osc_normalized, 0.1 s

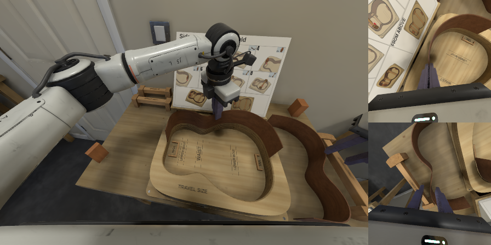R 311 -478 125, 14 -15 -98, 71 70 0, 38. L 474 -127 130, 8 -18 -98, -90 -43 0, 2. Base. Head 0 50. Camera 147 0 479, 64 0 -77, 0 -100 0

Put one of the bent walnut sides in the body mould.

[0.000, 0.000, 0.000, 0.000, 0.000, 0.000, 0.40, 0.001, 0.000, -0.042, 0.000, 0.000, 0.000, 1.00, 0.000, 0.000, 0.000, 0.000, 0.000]
